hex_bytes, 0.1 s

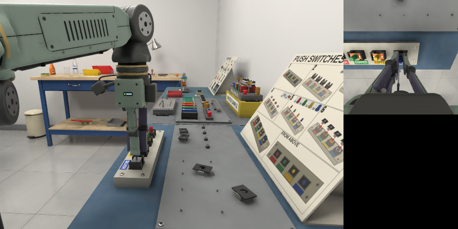R -79 184 448, 0 100 0, -7 0 -100, 9. Base. Camera 246, 0 25 97, 100 0 0

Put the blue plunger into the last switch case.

7FF800813800800800F04800800800
